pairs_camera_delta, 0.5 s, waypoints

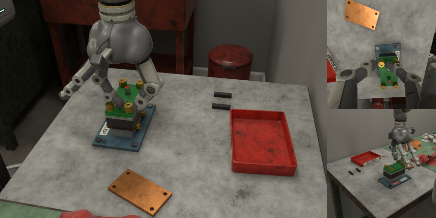R -72 -17 696, 3 80 61, -94 -18 28, 19, tips 0 -23 176, 30 123 158, 0 19 177, -30 125 157. Base. Camera 512, -3 -80 -60

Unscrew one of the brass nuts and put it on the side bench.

position x=-1 y=+0 z=+2 rotation rx=+0.8 ry=+23.0 rz=+17.4 grip=-19 thumb thumb_x=+0 thumb_y=+11 thumb_z=-4 index index_x=+0 index_y=-5 index_z=+4 middle middle_x=+0 middle_y=-14 middle_z=-5 ring ring_x=+0 ring_y=-7 ring_z=+6 | base forward=+0 left=+0 turn_left=+0.0
